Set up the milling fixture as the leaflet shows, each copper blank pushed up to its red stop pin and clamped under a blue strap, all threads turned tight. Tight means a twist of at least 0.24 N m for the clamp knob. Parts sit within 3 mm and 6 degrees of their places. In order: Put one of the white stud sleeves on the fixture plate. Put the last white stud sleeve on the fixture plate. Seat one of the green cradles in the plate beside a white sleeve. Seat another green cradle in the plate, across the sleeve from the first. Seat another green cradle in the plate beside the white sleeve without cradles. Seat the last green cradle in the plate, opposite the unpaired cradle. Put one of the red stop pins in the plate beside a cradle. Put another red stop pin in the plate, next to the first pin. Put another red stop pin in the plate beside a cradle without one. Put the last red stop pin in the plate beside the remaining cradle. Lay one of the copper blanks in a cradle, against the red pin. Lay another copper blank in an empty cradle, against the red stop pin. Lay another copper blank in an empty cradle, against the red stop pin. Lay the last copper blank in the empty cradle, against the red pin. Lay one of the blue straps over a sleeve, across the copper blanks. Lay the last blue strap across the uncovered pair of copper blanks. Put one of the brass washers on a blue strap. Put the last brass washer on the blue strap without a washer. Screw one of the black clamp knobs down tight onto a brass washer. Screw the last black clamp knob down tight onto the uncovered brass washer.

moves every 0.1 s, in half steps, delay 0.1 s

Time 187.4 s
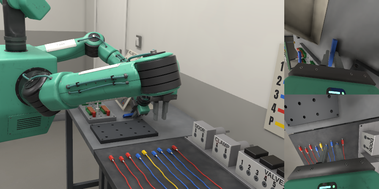C517 R528605522500600500591500541025e516539431 L501631603468575558537566435018e448549617

L501490493
L503486492
L501486493499500498528
L500488496493500494500
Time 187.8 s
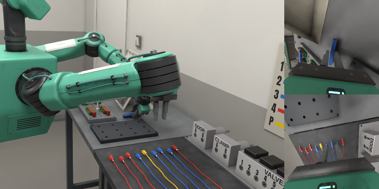C517 R528605522500600500591500541025e516539431 L502629601468575557537566435024e448548616

L499488498485500491500
L496490502477500488500
L495492502472500486500
L495492502471500484500e467492554
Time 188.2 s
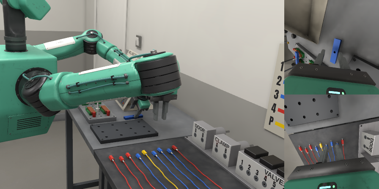C517 R528605522500600500591500541025e516539431 L502627601475586545542551425046e443546625

L495494504470500482500e465496555
L497496503470500482500
L496498502469500485500
L496500502469500485500
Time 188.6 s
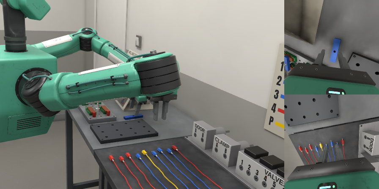C517 R528605522500600500591500541025e516539431 L502627601486596524547528416046e434546637

L497504503470500482500
L496504502470500482500e459520551
L496502500471500484500
L496500502483500490500
